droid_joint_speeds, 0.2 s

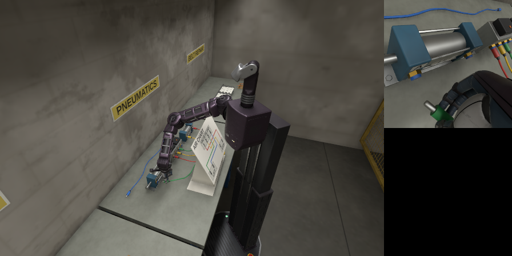R joints 67 30 -114 76 -107 71 -16, 447 -186 94, 4 30 -95, -31 -90 -30, 11, tips 11 28 104, 20 52 105, 5 52 106, -9 36 47, -18 35 43. Torso joints 933. Base. Camera 631 725 1132, -31 -77 -56, -93 38 0

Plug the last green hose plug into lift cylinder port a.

[0.02, -0.10, -0.14, -0.20, 0.26, -0.14, 0.50, 1.00, 0.000, 0.000, 0.000, 0.000, 0.000, 0.000, 0.000, 0.000, 0.000, 0.000, 0.000, 0.000, 0.000, 0.000, 0.000, 0.003, 0.000, 0.000, 0.00]
